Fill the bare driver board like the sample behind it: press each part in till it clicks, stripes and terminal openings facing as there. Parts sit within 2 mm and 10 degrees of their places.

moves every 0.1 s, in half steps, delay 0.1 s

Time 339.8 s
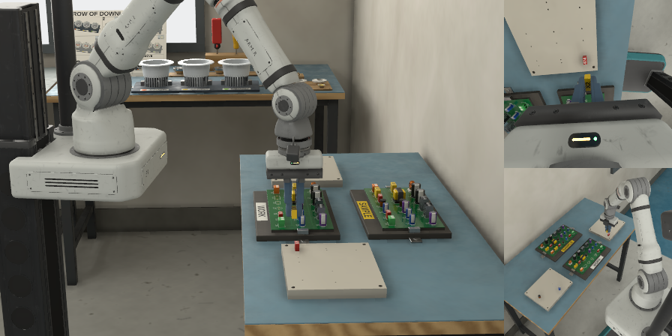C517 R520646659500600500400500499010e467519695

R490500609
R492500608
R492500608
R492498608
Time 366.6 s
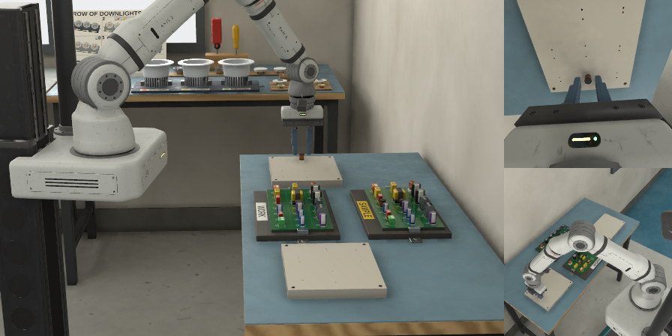C517 R533660806500600500400500498027e480532775

R500506500
hold
R500500500500500500473
hold
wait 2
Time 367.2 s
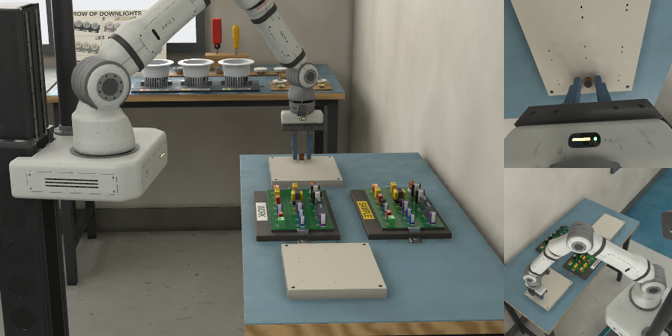C517 R533662806500600500400500498027e480533775

hold
hold
hold
hold
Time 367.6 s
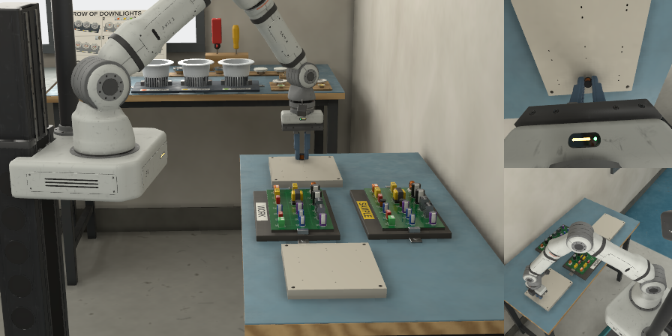C517 R533662806500600500400500498013e480533775

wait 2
R500486500
R500468500
R498450496
R497440490
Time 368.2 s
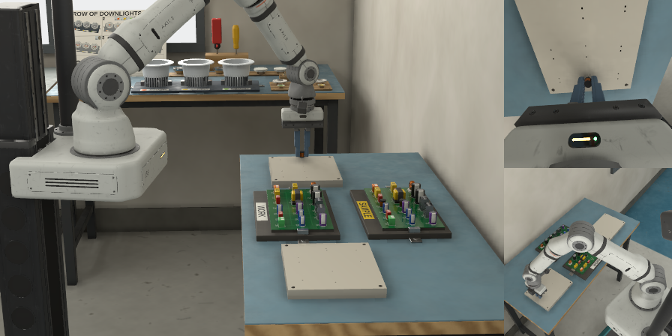C517 R533659806500600500400500498012e479531774

R495442476
R492454457
R487474433
R483490415
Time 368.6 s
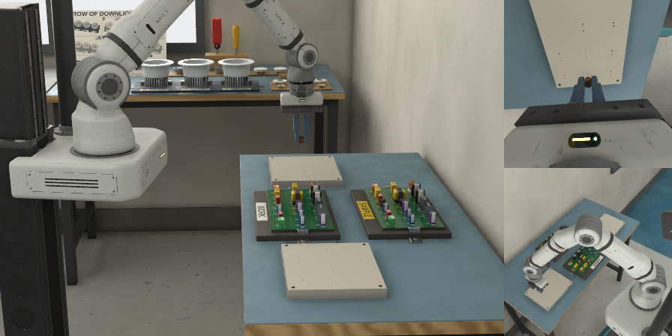C517 R532647802500600500400500498012e474523769

R480498401
R480500396
R478500395
R480500396
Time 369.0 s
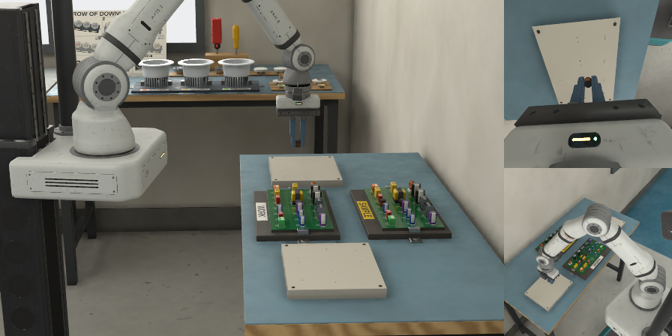C517 R528646779500600500400500498012e471516756

R480500396
R480500396
R478500395
R478500395
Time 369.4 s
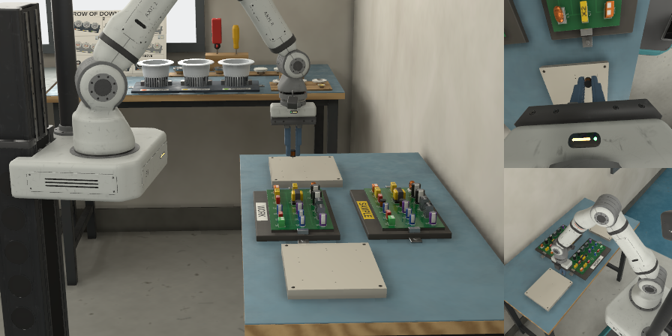C517 R524646760500600500400500498012e470513747

R480500396
R480498396
R480498396
R480500396
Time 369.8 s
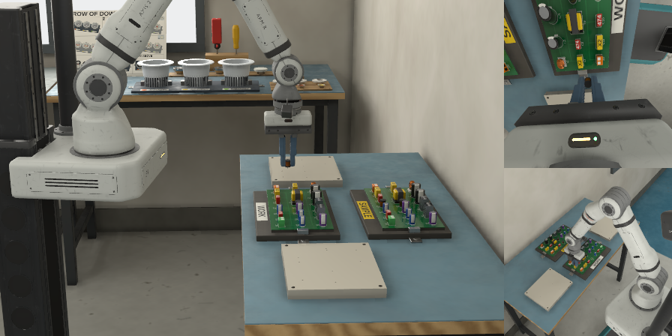C517 R519646735500600500400500498012e467510733

R481500397
R480502401
R483512418
R486524438
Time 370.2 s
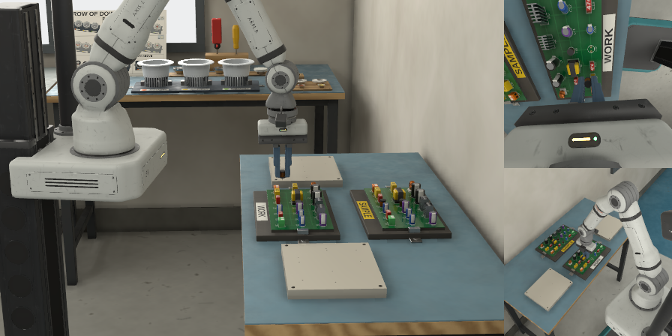C517 R516646716500600500400500498012e466509724

R493536462
R497542480
R499540492
R500532497
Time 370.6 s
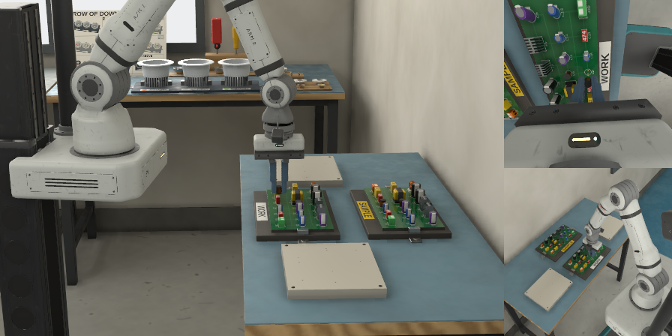C517 R514653707500600500400500498012e470513718

R500522500
R499512502
hold
R500502500
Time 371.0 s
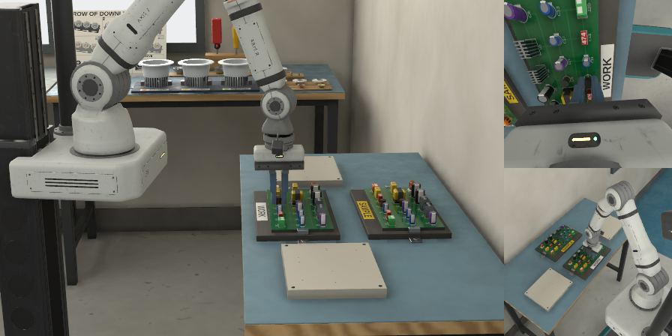C517 R514658706500600500400500498012e474516717

hold
hold
hold
R499502502
R499506502
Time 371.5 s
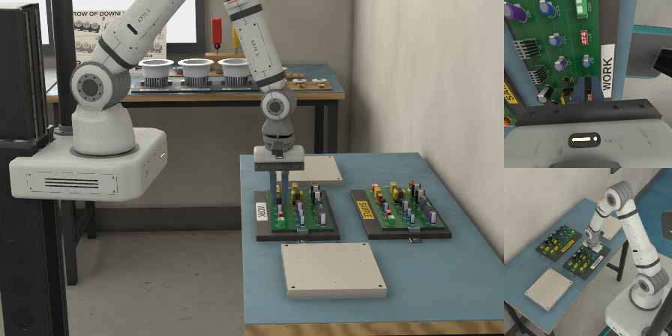C517 R514659706500600500400500498012e474516717

R500510500
R500512500
R500508500
hold
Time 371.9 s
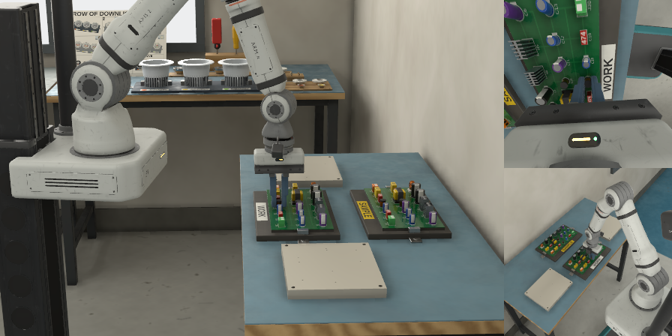C517 R514661707500600500400500498012e475518716

hold
R500506500
R500510500
R500514500
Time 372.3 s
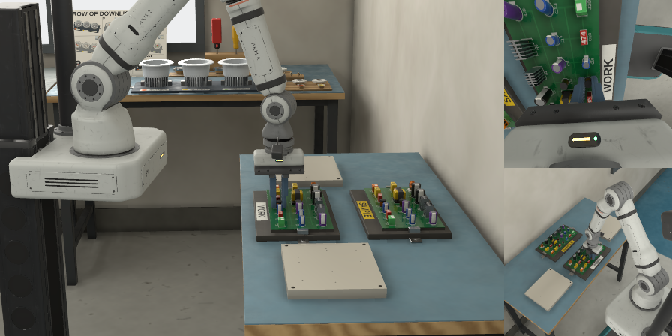C517 R514661707500600500400500498012e476518716

R500516500
R500514500
R500508500
R500504500
R500498500
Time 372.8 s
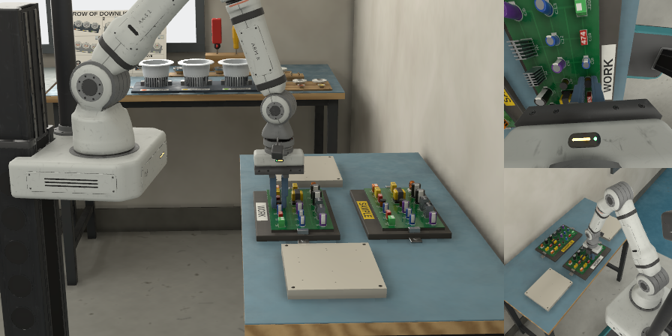C517 R514661707500600500400500498012e476518716

hold
hold
R500498500500500500510
R500498500500500500508
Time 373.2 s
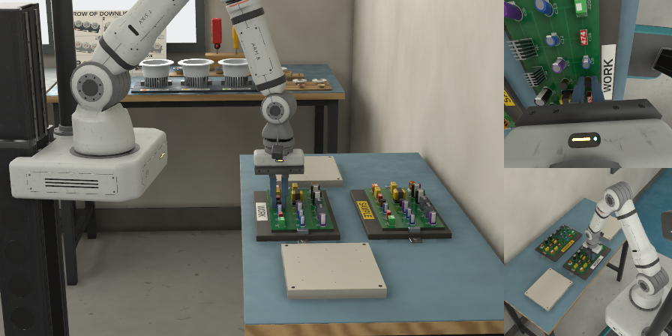C517 R514661707500600500400500498012e475518716

hold
hold
R500496500
R498484499
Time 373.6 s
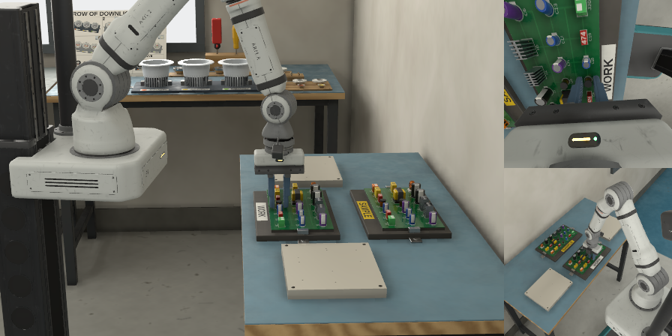C517 R514660707500600500400500498020e475518717

R498468499
R495446496
R489428492
R478420479
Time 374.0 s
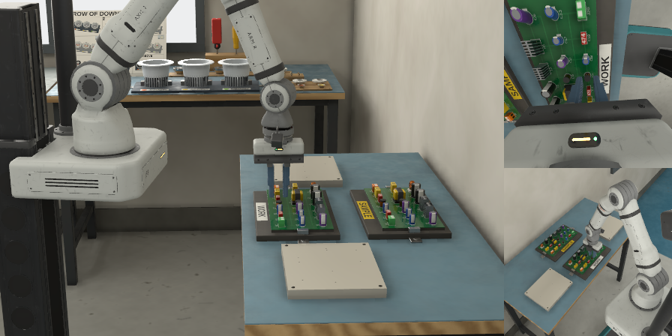C517 R513650706500600500400500498020e467511718

R466424465500500500540
R453442453500500500540
R441460445500500500540
R438480440499500502540
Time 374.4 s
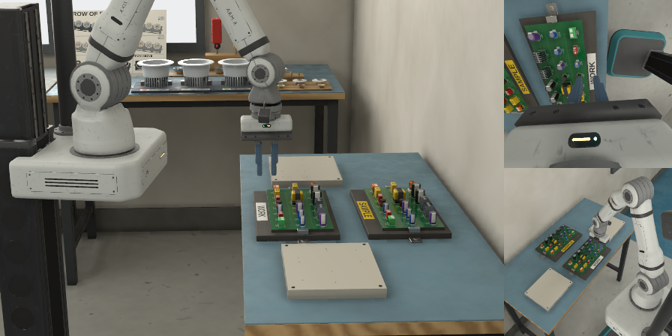C517 R505638698501600500400501498025e456504718

R438494440499500502540
R447500447499500502540
R457500456500500500532
R471500472
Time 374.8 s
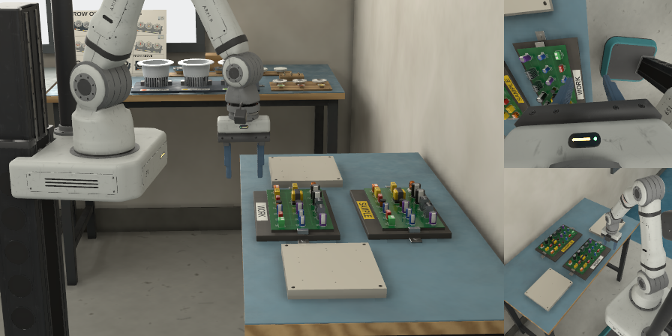C517 R493636685501600500400501498066e446501712

R482500484
hold
R498500499
hold
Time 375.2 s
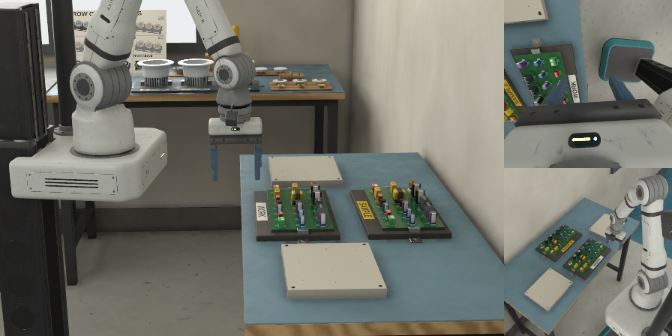C517 R490636683500600500400500498080e445501712

hold
hold
hold
hold
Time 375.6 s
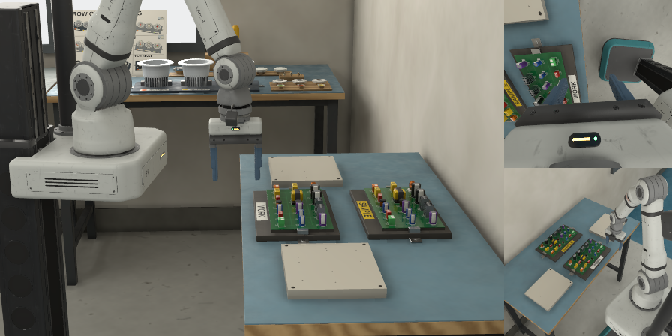C517 R490636683500600500400500498080e445501712

hold
hold
hold
hold
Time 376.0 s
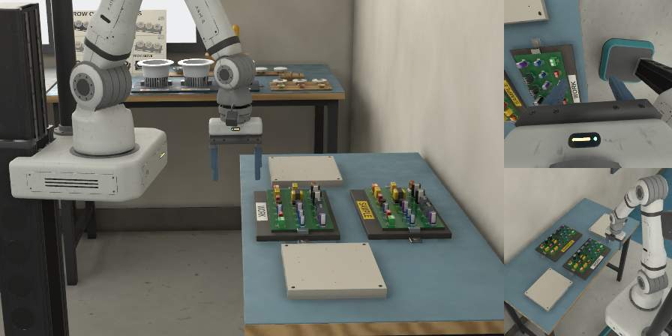C517 R490636683500600500400500498080e445501712

done
